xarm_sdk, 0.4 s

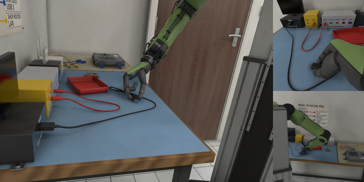R 303 -347 16, 31 50 -81, 81 -59 -6, 8, tips 15 32 125, 15 67 127, 7 43 74, -10 41 66. Base. Camera 796 118 268, -69 -65 -33, -70 70 10
arm.set_servo_cartesian([302.5, -346.7, 16.1, -175.9, -36.0, 51.4])
arm.set_gripper_position(71)
arm.move_thumb(15.0, 31.9, 124.6)
arm.move_index(15.0, 66.7, 126.5)
arm.move_middle(6.5, 43.2, 73.7)
arm.move_ring(-9.9, 40.6, 65.9)
base.move(0.0, 0.0, 0.0)

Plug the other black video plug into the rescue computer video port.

arm.set_servo_cartesian([298.7, -345.8, 14.3, -175.6, -35.8, 51.2])
arm.set_gripper_position(0)
arm.move_thumb(16.0, 46.4, 120.0)
arm.move_index(17.0, 49.0, 121.5)
arm.move_middle(6.5, 43.2, 70.7)
arm.move_ring(-9.9, 40.6, 62.9)
